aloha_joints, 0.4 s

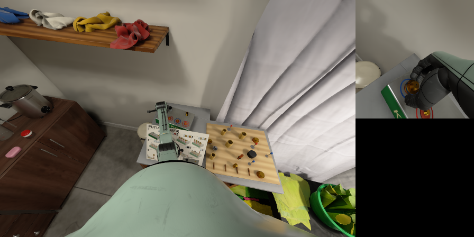R joints -7 32 59 -4 -54 8, 787 108 883, 0 -1 -100, 100 1 0, 45, tips 20 24 149, 31 87 150, 8 88 150, -13 48 79. Torso joints 753. Base. Camera 104 30 1727, 60 -6 -80, -7 -100 2
[-0.114, 0.554, 1.037, -0.066, -0.945, 0.133, 0.39, 0.020, 0.024, 0.149, 0.031, 0.087, 0.150, 0.008, 0.088, 0.150, -0.013, 0.048, 0.079, 0.753, 0.000, 0.000, 0.000]

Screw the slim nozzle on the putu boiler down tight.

[-0.025, 0.610, 0.938, 0.317, -0.962, -0.501, 0.39, 0.020, 0.024, 0.149, 0.031, 0.087, 0.150, 0.008, 0.088, 0.150, -0.013, 0.049, 0.079, 0.753, 0.000, 0.000, 0.000]
